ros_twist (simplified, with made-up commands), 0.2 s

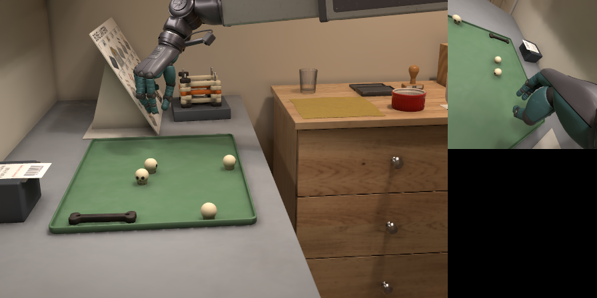R 750 120 115, 1 1 -100, 35 94 1, 21, tips 15 30 122, 24 65 123, 7 66 123, -8 32 78, -18 32 70. Base. Camera 110 1231 431, 38 -87 -31, -92 -39 -2

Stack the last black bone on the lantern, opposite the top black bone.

twist: {linear: {x: -0.083, y: 0.274, z: -0.048}, angular: {x: -0.03, y: -0.01, z: 0.60}}
gripper: {position: 0.021}
thumb: {thumb_x: 0.000, thumb_y: 0.000, thumb_z: 0.000}
index: {index_x: 0.000, index_y: 0.000, index_z: 0.000}
middle: {middle_x: 0.000, middle_y: 0.000, middle_z: 0.000}
ring: {ring_x: 0.000, ring_y: 0.000, ring_z: 0.000}
little: {little_x: 0.000, little_y: 0.000, little_z: 0.000}
cmd_vel: {linear: {x: 0.000, y: 0.000}, angular: {z: 0.00}}
